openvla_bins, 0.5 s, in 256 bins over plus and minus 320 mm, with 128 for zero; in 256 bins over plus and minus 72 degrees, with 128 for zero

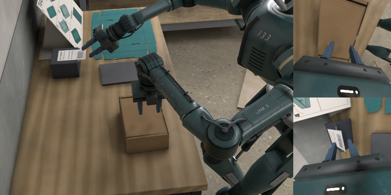R -241 -192 1610, -81 48 34, 59 57 57, 35. L 9 39 1279, -1 63 77, 99 -12 11, 47. Base. Camera 970, -2 -77 -64

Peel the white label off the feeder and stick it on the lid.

123 131 130 128 128 128 37 115 134 120 125 127 129 18 128 128 128
